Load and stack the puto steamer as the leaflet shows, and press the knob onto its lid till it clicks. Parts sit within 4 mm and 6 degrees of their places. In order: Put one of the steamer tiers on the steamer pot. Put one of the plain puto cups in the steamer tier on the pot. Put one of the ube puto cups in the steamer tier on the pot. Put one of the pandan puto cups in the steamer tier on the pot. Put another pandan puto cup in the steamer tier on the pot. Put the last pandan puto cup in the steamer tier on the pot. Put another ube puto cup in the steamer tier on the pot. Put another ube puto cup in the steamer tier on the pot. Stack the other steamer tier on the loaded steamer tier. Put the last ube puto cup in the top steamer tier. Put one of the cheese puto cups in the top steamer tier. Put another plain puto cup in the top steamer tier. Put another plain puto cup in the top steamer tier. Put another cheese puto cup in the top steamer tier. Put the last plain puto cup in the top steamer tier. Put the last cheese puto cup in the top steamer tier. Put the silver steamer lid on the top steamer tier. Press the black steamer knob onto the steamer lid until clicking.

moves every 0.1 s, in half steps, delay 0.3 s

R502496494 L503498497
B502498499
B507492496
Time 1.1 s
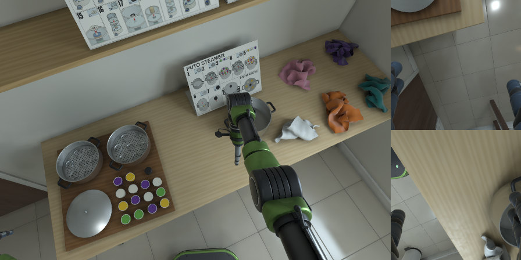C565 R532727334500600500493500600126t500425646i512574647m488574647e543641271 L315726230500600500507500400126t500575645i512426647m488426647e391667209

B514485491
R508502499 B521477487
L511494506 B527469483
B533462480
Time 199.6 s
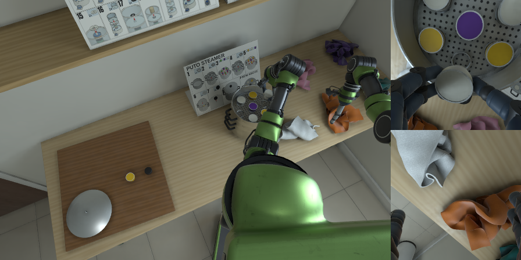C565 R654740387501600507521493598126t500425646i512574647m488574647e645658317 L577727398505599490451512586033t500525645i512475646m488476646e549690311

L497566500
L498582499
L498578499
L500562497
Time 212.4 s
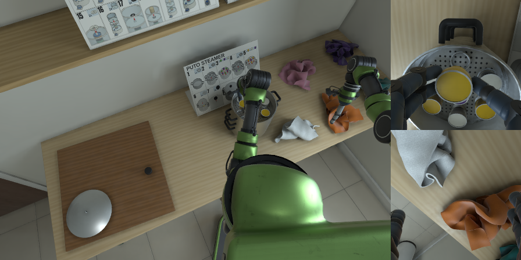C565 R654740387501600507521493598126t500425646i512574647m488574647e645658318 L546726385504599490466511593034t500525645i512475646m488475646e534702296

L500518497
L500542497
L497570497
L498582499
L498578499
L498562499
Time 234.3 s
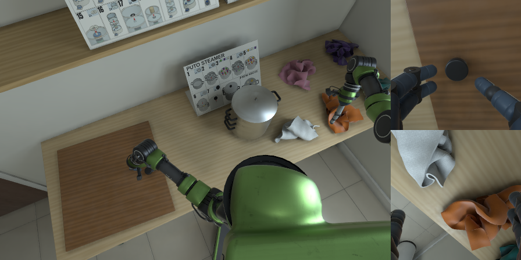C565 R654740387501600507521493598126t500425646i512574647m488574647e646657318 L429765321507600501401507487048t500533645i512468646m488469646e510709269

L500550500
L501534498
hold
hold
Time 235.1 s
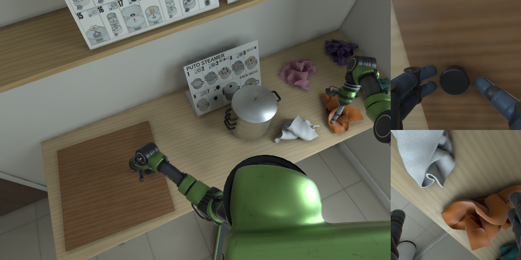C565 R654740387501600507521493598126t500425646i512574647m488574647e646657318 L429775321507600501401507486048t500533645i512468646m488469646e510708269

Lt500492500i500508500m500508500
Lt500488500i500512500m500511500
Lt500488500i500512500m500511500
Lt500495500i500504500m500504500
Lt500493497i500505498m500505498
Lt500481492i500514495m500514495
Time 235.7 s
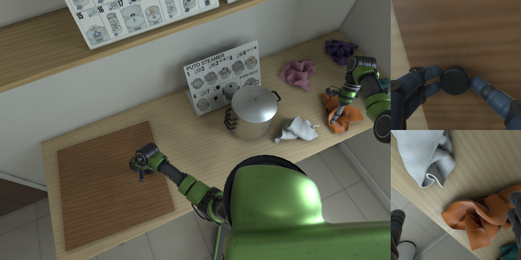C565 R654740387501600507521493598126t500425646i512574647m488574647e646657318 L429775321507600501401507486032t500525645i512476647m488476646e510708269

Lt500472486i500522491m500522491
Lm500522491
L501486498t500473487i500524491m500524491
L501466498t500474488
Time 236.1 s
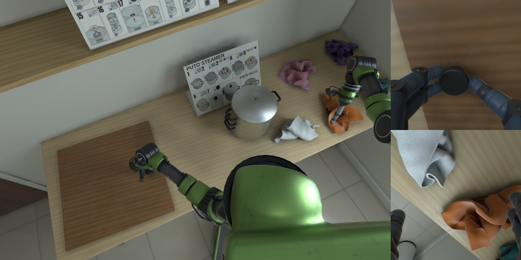C565 R654740387501600507521493598126t500425646i512574647m488574647e646657318 L429775321507600501401507486028t500522644i512477646m488477646e510708269

L507436501502502501500
L518410507502506501500
L539394519500512500500
L564392532500518500500
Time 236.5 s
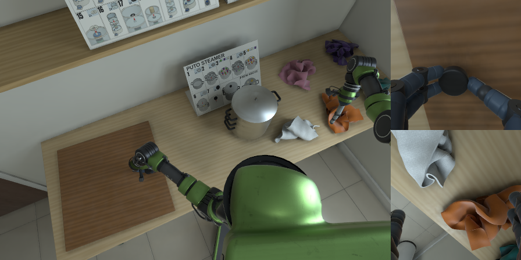C565 R654740387501600507521493598126t500425646i512574647m488574647e646657318 L429772321507600501401507486027t500521644i512477646m488477646e510708269

L588402544498524499500
L606414551500528500500
L615426556498532499500
L619434560500534500500
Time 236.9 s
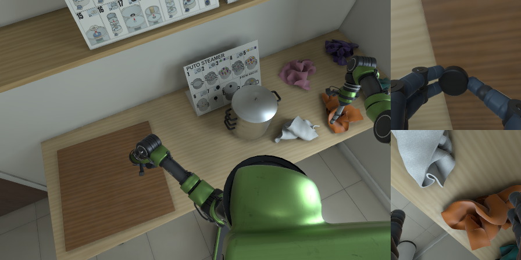C565 R654740387501600507521493598126t500425646i512574647m488574647e646657318 L435757325506600501400506493027t500521644i512477646m488477646e513709268

L621438561500536497500
L622440562500538497500
L624440564500540497500
L624440564501542498500
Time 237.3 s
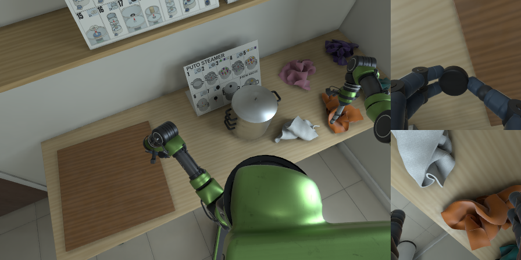C565 R654740387501600507521493598126t500425646i512574647m488574647e646657318 L453745334506600499401506510027t500521644i512477646m488477646e518710266

L624440564501544498500
L624442564501544498500
L624442564500544500500
L624442564500544500500
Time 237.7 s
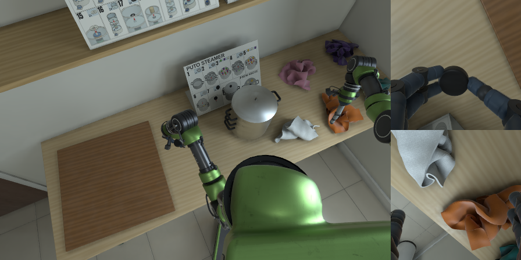C565 R654740387501600507521493598126t500425646i512574647m488574647e646657318 L472735344506600498405506531027t500521644i512477646m488477646e520710267

L624440564501546498500
L622440562500546497500
L625442562500544497500
L625446562500544497500
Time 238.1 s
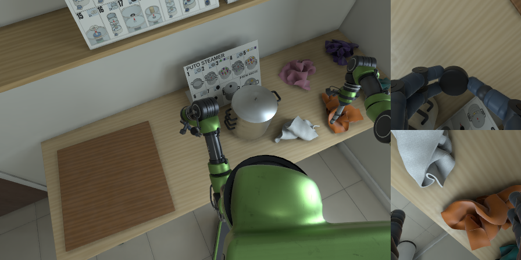C565 R654740387501600507521493598126t500425646i512574647m488574647e646657318 L491726355504600496415506553027t500521644i512477646m488477646e522709271

L627450563501542498500
L627456563501542498500
L628464565500540500500
L630472566500538500500
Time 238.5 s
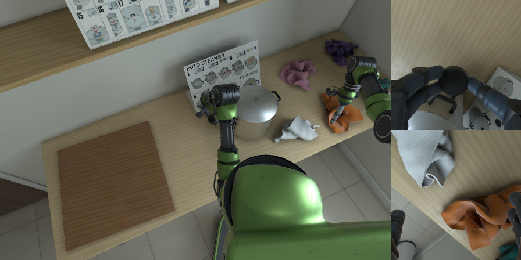C565 R654740387501600507521493598126t500425646i512574647m488574647e645657318 L511717365504600495431506572027t500521644i512477646m488477646e524707281

L631480567501534498500t500475489m500525490
L631486567501532498500
L630494566501530498500
L625498562501526498500
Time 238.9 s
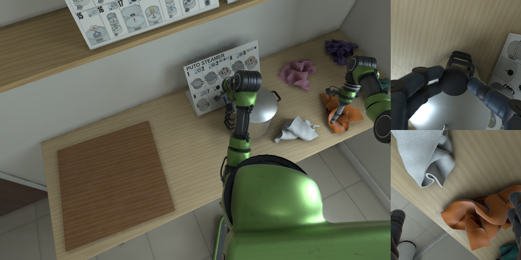C565 R654740387501600507521493598126t500425646i512574647m488574647e646658318 L531712376502600494449506586027t500521644i512477646m488477646e529704291

L610506555501522498500
L589514543501516498500
L560518528501512498500
L533514514
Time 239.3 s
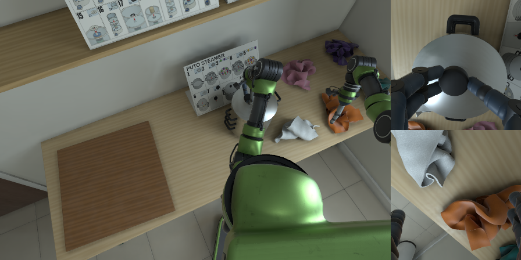C565 R654740387501600507521493598126t500425646i512574647m488574647e646658318 L552711387501600493463507593027t500521644i512477646m488477646e537699301

hold
hold
hold
hold
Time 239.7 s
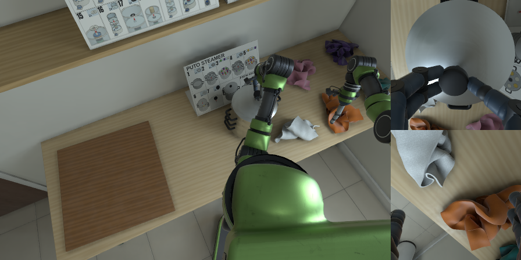C565 R654740387501600507521493598126t500425646i512574647m488574647e645658318 L561714392501600493469507595027t500521644i512477646m488477646e541696305

L498506499
L498514499
L497520500
L497522500
L498522499
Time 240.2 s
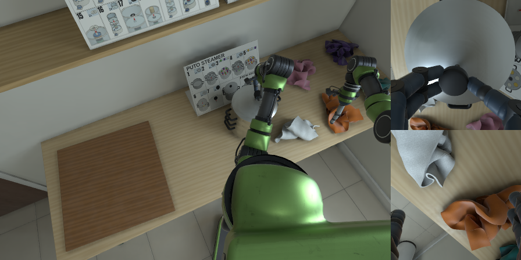C565 R654740387501600507521493598126t500425646i512574647m488574647e645658318 L562714392502600494469506595027t500521644i512477646m488477646e542696305

L500524497
L500522497
L500520497
L500518497
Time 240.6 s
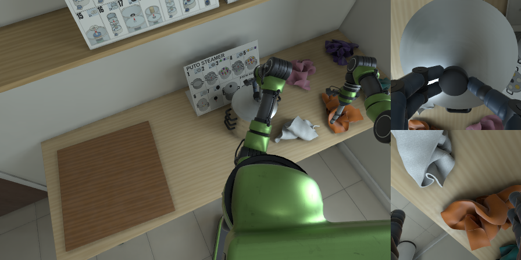C565 R654740387501600507521493598126t500425646i512574647m488574647e646658318 L561718392502600494469507595027t500521644i512477646m488477646e541697304

L500522497
hold
Lt500473488i500523492m500523492
L498520499
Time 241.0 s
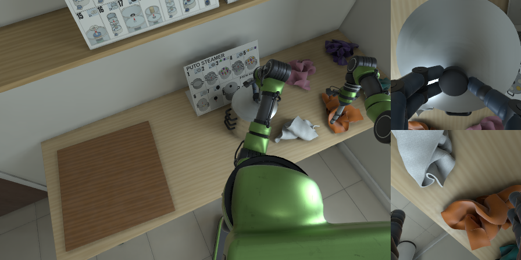C565 R654740386501600507521493598126t500425646i512574647m488574647e645658318 L561720392502600494469506595027t500521644i512477646m488477646e541697303

hold
hold
L500512497
L500506497
L500500497
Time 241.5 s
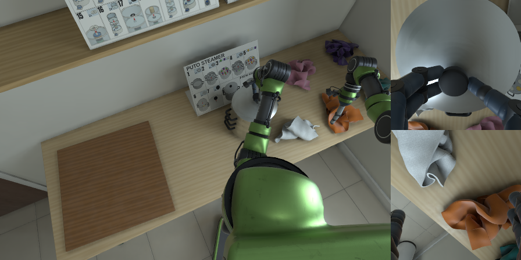C565 R654740386501600507521493598126t500425646i512574647m488574647e646657318 L561720392502600494469506595027t500521644i512477646m488477646e541697303

L500494497
L500494497
L500494497
hold
hold
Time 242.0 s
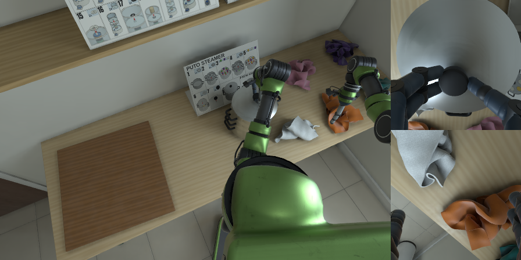C565 R654740387501600507521493598126t500425646i512574647m488574647e646657318 L561720392502600494469507595027t500521644i512477646m488477646e541697303

hold
hold
L500496497
hold
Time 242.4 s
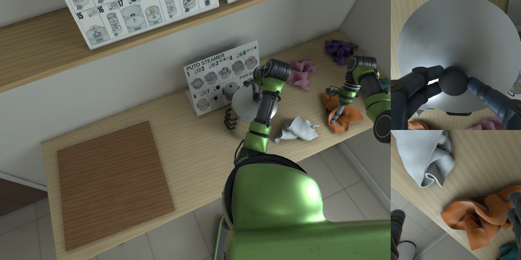C565 R654740387501600507521493598126t500425646i512574647m488574647e646658318 L561720392502600494469507595027t500521644i512477646m488477646e541697303

hold
hold
L498500496
L498504496
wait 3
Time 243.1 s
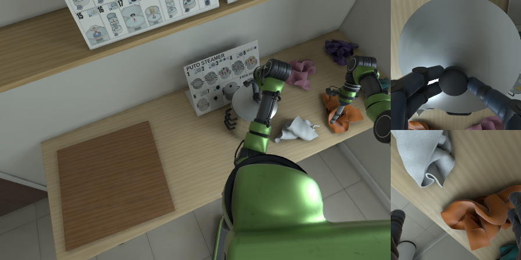C565 R654740387501600507521493598126t500425646i512574647m488574647e646658318 L561719392502600494469507595027t500521644i512477646m488477646e541697303

L500500497
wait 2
Lt500486495i500512497m500512497
Lt500499500i500501500m500501500
Lt500501500i500499500m500499500
Lt500502500i500497500m500497500
Lt500503500i500496500m500496500
Lt500508500i500491500m500492500
Lt500518500i500484500m500484500
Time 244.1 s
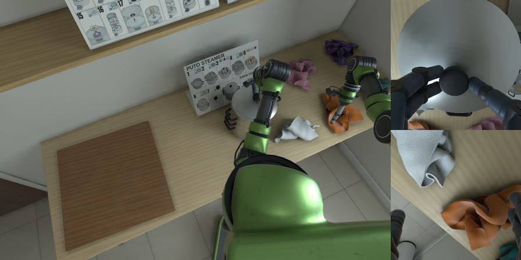C565 R654740387501600507521493598126t500425646i512574647m488574647e646658318 L561720392502600494469507595030t500524645i512477646m488476646e541697303

Lt500518501i500483500m500484500
Li500488500m500488500
hold
hold
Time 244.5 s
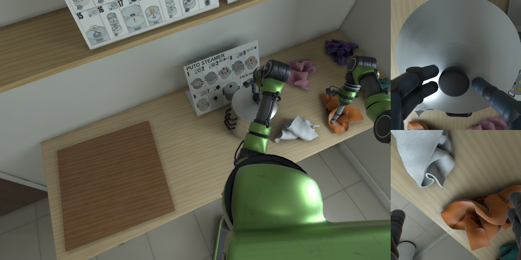C565 R654740387501600507521493598126t500425646i512574647m488574647e646658318 L561720392502600494469506595047t500532645i512468647m488468646e541697303

Lt500501500
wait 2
L500488497
L500472497
L493450496
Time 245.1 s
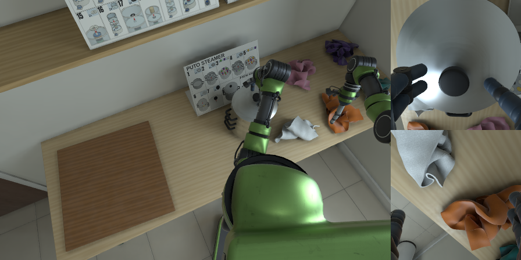C565 R654740387501600507521493598126t500425646i512574647m488574647e646658318 L561720392502600494469506595072t500545646i512456647m488456646e541697303

L481430495
L455428489
L423442480
L395464473
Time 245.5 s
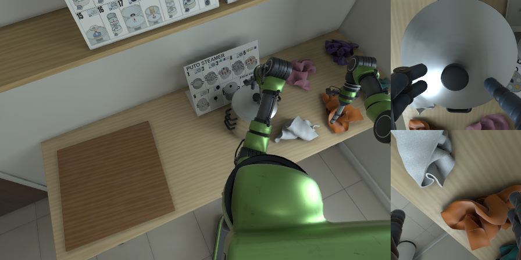C565 R654740387501600507521493598126t500425646i512574647m488574647e646658318 L561716392502600494469506595072t500545646i512456647m488456646e541697304

L381478469
L378486469
L385490470
L400492474
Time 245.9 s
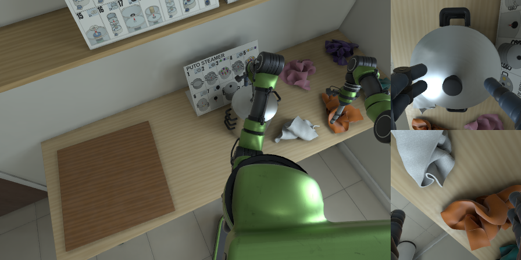C565 R654740387501600507521493598126t500425646i512574647m488574647e646658318 L549707389502600494469506595072t500545646i512456647m488456646e538697305

L418494476
L442494483
hold
hold
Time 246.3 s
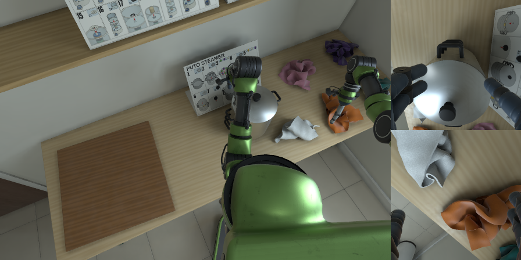C565 R654740387501600507521493598126t500425646i512574647m488574647e646658318 L531705385502600494469506595072t500545646i512456647m488456646e530699302

hold
hold
hold
hold
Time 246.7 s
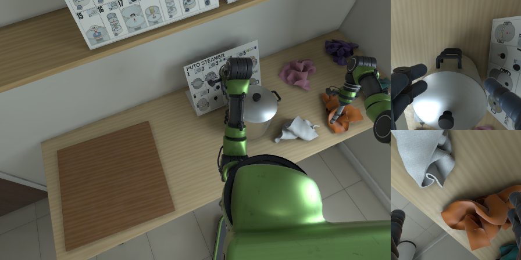C565 R654740387501600507521493598126t500425646i512574647m488574647e646658318 L525705383502600494469506595072t500545646i512456647m488456646e527700301

hold
L501500498
hold
hold
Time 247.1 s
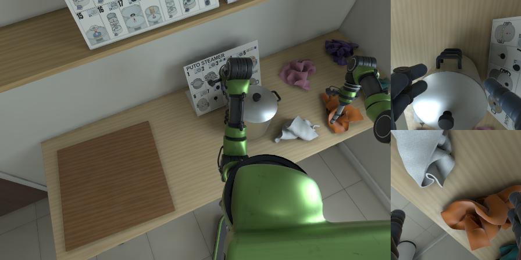C565 R654740387501600507521493598126t500425646i512574647m488574647e645658318 L525705383502600494469506595072t500545646i512456647m488456646e527700301

hold
hold
hold
hold
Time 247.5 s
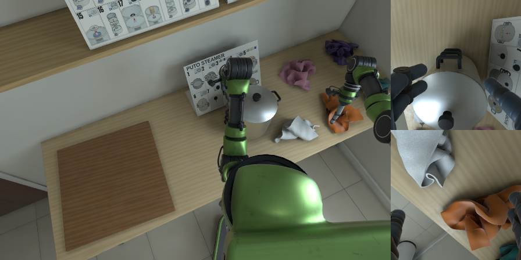C565 R654740387501600507521493598126t500425646i512574647m488574647e646658318 L525705383502600494469506595072t500545646i512456647m488456646e527700301

done
